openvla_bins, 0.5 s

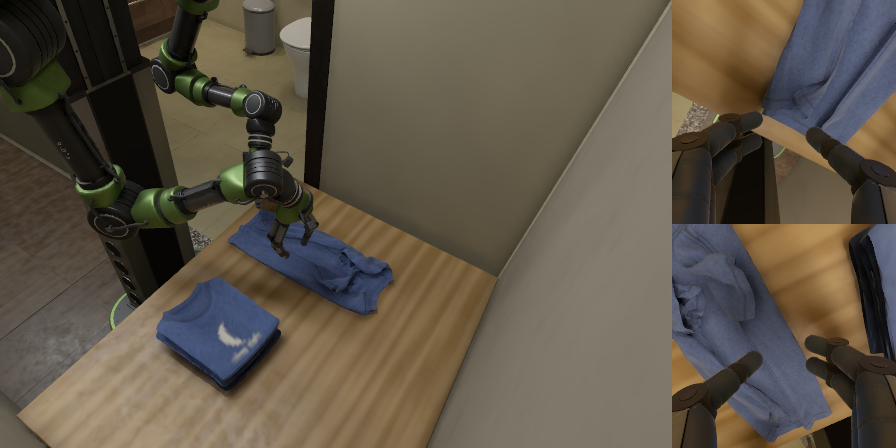R -99 50 1008, -7 76 65, -79 35 -50, 39, tips 0 -29 145, 12 27 147, -12 28 147. L -205 -75 1166, -9 77 63, -2 63 -78, 40, tips 0 29 146, 12 -28 147, -12 -28 147. Base. Camera 903, 9 -68 -73

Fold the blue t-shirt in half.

67 107 143 143 133 129 78 128 128 128 128 128 128 128 128 128 130 123 133 144 112 112 80 128 128 128 128 128 128 128 128 128 128 128 128
